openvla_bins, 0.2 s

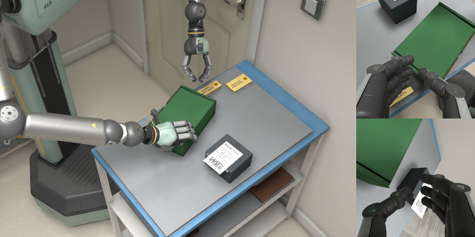R 34 63 1509, 74 7 67, 58 -56 -59, 14, tips 0 -15 142, 23 17 145, 0 16 145, -23 16 145. L 71 -150 1656, 4 97 23, -100 5 -2, 8, tips 0 14 145, 23 -12 146, 0 -12 147, -23 -12 147. Base. Camera 2137, 0 -63 -78

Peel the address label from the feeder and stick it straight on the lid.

139 160 117 118 144 107 38 128 128 127 128 126 128 128 129 128 128 129 128 128 128 128 128 128 128 16 128 128 128 128 128 128 128 128 128 128 128 128 128 128 128
